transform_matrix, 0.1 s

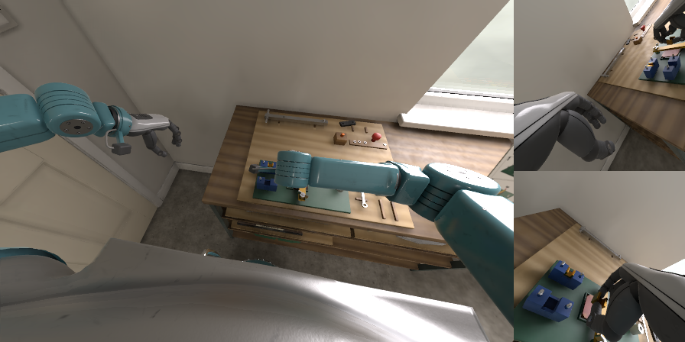R 431 -40 105, 0 0 -100, 97 -25 0, 4, tips 18 33 107, 18 59 108, 7 45 63. L 411 320 199, 0 0 -100, -94 34 0, 33, tips 15 -23 124, 23 -70 126, 7 -71 126. Base. Camera 130 12 588, 53 9 -85, 17 -99 0
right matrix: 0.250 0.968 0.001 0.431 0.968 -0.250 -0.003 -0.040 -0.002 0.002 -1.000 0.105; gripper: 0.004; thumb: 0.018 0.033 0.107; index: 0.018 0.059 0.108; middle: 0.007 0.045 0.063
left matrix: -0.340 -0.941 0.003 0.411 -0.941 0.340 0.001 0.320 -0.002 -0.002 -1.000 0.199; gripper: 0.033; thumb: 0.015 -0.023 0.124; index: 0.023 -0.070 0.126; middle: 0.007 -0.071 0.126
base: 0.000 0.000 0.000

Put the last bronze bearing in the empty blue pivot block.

right matrix: 0.095 0.995 0.001 0.425 0.995 -0.095 0.001 -0.003 0.001 0.001 -1.000 0.103; gripper: 0.000; thumb: 0.018 0.037 0.104; index: 0.019 0.052 0.105
left matrix: -0.340 -0.940 0.003 0.411 -0.940 0.340 0.000 0.321 -0.001 -0.003 -1.000 0.199; thumb: 0.015 -0.022 0.124
